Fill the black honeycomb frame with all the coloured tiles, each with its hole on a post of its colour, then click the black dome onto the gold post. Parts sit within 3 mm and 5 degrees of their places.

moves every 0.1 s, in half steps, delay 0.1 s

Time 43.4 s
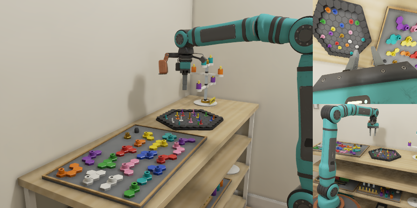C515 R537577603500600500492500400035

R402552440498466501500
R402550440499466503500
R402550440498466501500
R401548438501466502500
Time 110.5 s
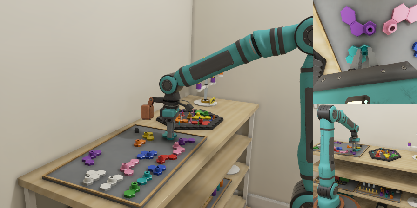C515 R521617559499600500470500405018

R501452497
R501470497
R502486499
hold
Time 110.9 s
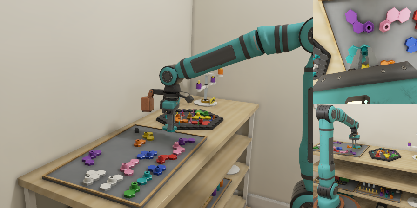C515 R521609559499600500470500405018

hold
hold
R501488513
R501478532502502499500
R499474562502512499500
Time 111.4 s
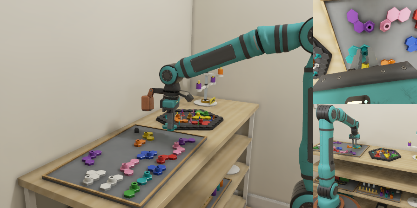C515 R521608561499600500470500405018

R498476581500522500500
R499482588500532500500
R498488581500538500500
R499492572502542499500
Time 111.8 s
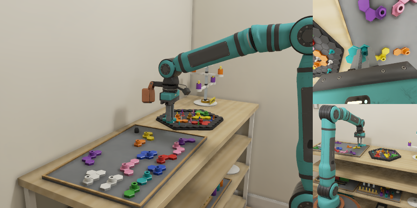C515 R520604576500600500455499411018

R498492571502542499500
R500494570502542499500
R498494571500542500500
R498496571500542500500
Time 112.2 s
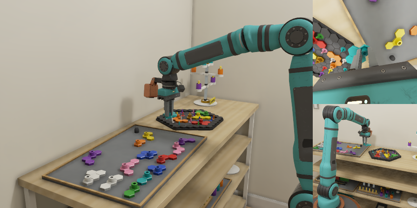C515 R520603590500600500432500427018

R498496571502542499500
R498496571502542499500
R500498570502542499500
R500498570502540499500
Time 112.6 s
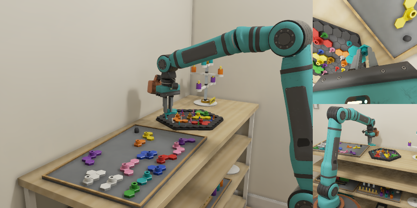C515 R519603604500600500414500449018

R500500570502540499500
R499500572500542500500
R498500575501542502500
R498506586501536502500
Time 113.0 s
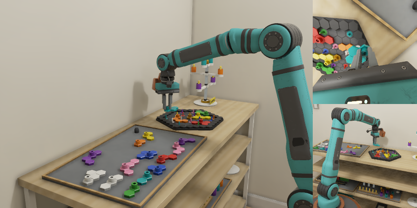C515 R519604618500600499403500474018

R499512592502528499500
R498520581502516499500
R499522557
R499516529
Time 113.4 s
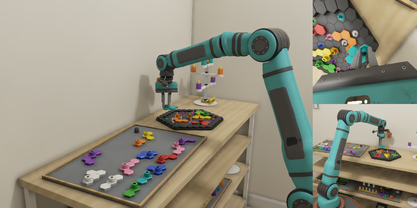C515 R519607634500600500400500490018

R500510511
R501504502
hold
hold
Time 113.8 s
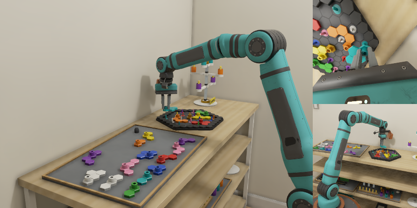C515 R518609637500600500400500490018

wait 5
R502506495
R502518495
R500528496
R499530498
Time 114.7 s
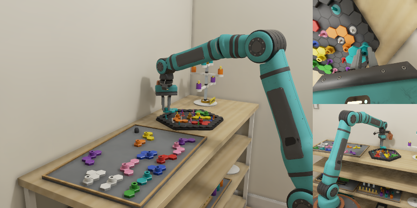C515 R519612636500600500400500490018

R502530499
R504526498
R502520499
R501516497
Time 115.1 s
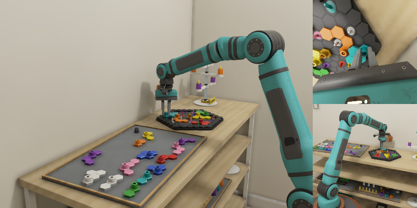C515 R518618637500600501400500490017

R501510497
R501506497
hold
hold
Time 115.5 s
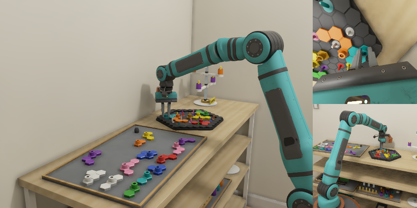C515 R518620637500600501400500490017

R501498497
hold
hold
R501498497500500500510
R501498497500500500508
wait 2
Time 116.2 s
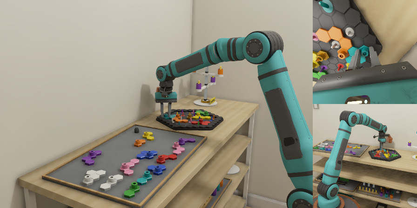C515 R518621636500600500400500490025

R501488497
R501472497
R501456493
R500450485
R496450460500500500510
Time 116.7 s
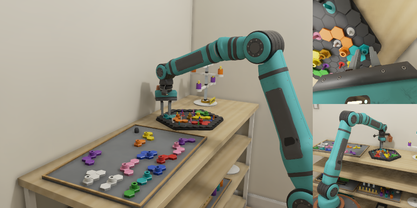C515 R518617636500600500400500490025

R490456428
R485468400500502500500
R482478384
R482490379498504501500
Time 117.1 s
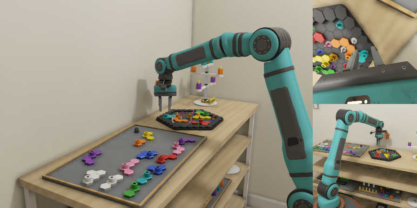C515 R516609625500600500400500491035

R481496377498504501500
R481500377500504500500
R481500377500504500500
R482498379500506500500
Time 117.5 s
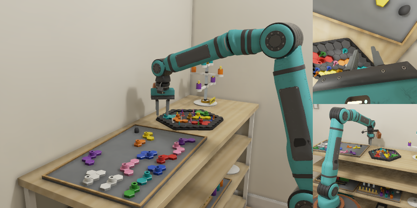C515 R513608602500600500400500493035

R482498379
R481498377498504501500
R483496376498504501500
R484496378498506501500
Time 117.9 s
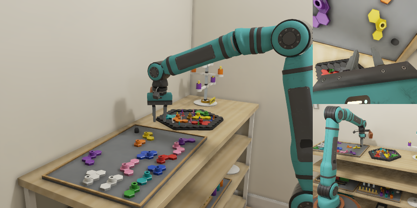C515 R509609579500600501400500496035

R482494379
R480494378498504501500
R481494377498504501500
R481494377500504500500
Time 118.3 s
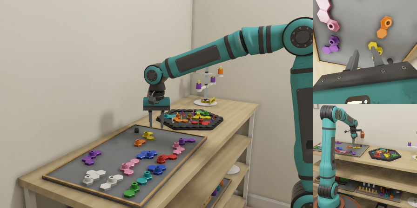C515 R505608556500600500400500499035

R482492379500504500500
R482496379
R484500383498502501500
R485506400
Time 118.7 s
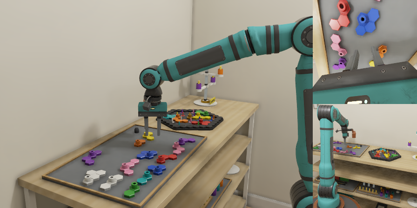C515 R501607532500600501400500502035

R487512425
R493514453
R497512477
R500506491
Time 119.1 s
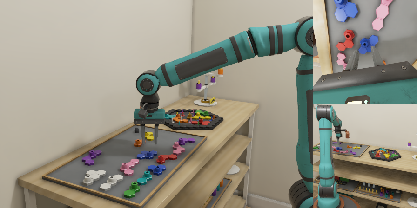C515 R499610517500600501400500502035

hold
hold
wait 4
R501498502
hold
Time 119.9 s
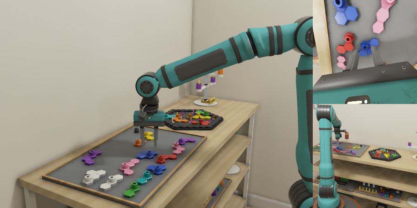C515 R499611516500600500400500502035

hold
hold
R503508501
R503518501
R502530499
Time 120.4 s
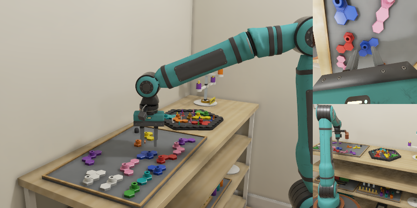C515 R499611516500600500400500502035

R502534499
R502530499
R503524501
R502514499
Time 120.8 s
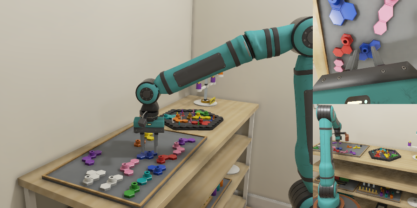C515 R499618516500600500400500502035

R502508499
R502502499
hold
R500498500500500500464
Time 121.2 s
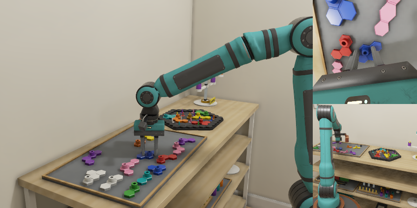C515 R499620516500600500400500502035

hold
R502498499
hold
hold
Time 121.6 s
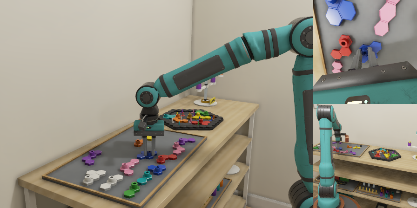C515 R499620516500600500400500502018

R502492499
R502482499
R502464499
R503452501
R501446502
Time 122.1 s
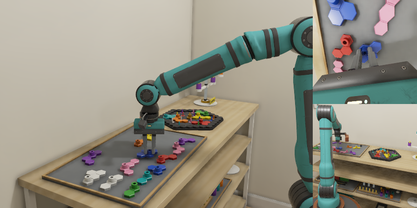C515 R499617516500600500400500502018

R502452499
R500468500
R502486499
hold
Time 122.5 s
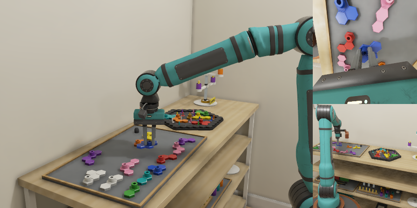C515 R499609516500600500400500502018

hold
R510490513
R520482531
R535476561500494500500
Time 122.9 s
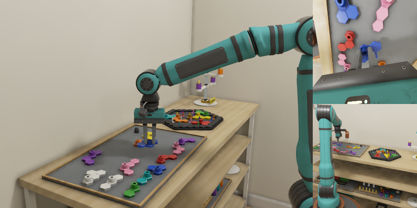C515 R499608517500600500400500502018

R547478582500486500500
R553482591500474500500
R551488587500466500500
R544492577502460499500
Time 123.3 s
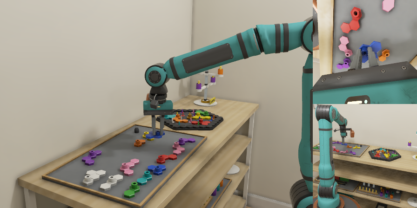C515 R508604532500600499400500491018

R538494566503458501500
R535494561503458501500
R534494559500458500500
R534494559500458500500
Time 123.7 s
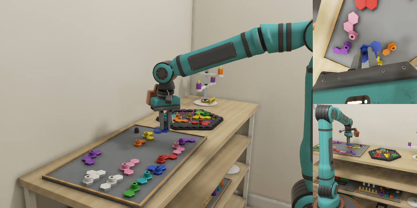C515 R515604545500600500407500464018

R534496559500458500500
R534496559502458499500
R534496559502458499500
R534496559502458499500
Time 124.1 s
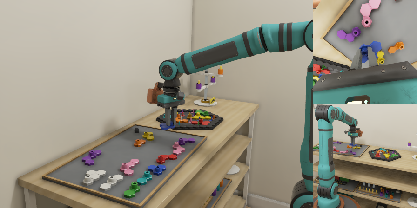C515 R521603557500600500421500439018

R536496558501458502500
R536496558501458502500
R534498559500458500500
R534498559502458499500
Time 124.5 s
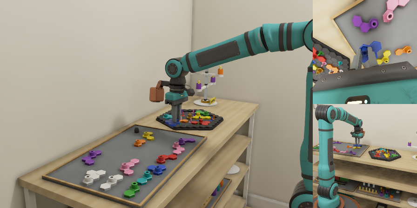C515 R528603568499600500441499419018

R534498559502458499500
R536496557500458500500
R534496557500458500500
R534498559500458500500
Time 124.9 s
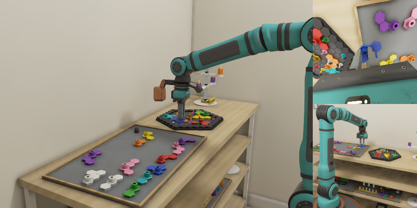C515 R535603580500600500466499406018

R534498559502458499500
R536498557502458499500
R534498557500458500500
R534498559500458500500
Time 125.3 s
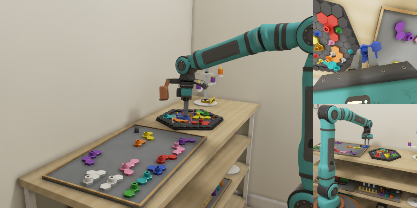C515 R541603591500600500493500400018

R534500559500458500500
R536498558502458499500
R537498560502458499500
R543500573500460500500
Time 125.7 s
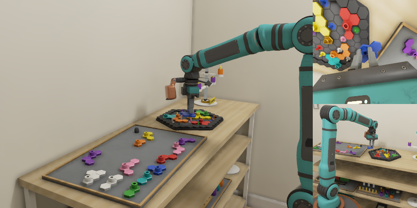C515 R547603603500600500521500402018

R550504585500462500500
R555510596500474500500
R556514593502484499500
R544518577
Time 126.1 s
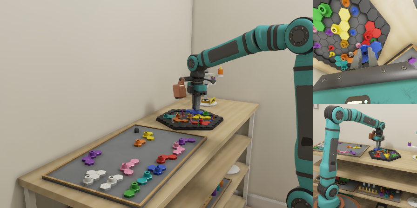C515 R557605620500600499542499409018

R532518554
R518514527
R509508511
R503502503
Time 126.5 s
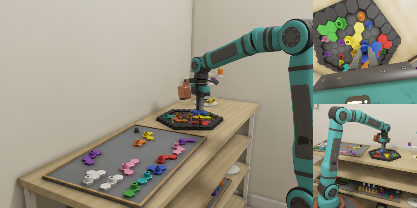C515 R562609629500600500544500410018

hold
hold
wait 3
R500496496
R502496495
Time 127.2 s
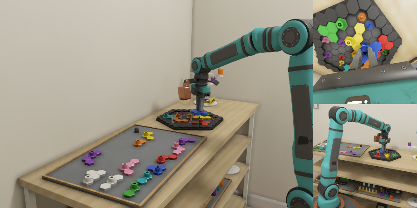C515 R562609630500600500543500410018

hold
hold
hold
R499508498
R500518500
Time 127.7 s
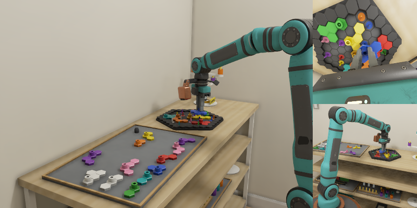C515 R562609629500600500543500410018

R500528500
R502530499
R501530497
R501526497
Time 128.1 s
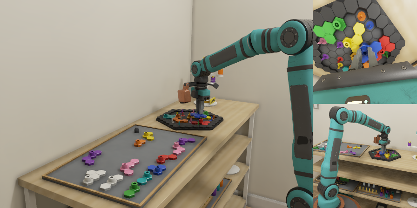C515 R562614630500600500543500410018

R501522497
R501518497
R501510497
R502506499
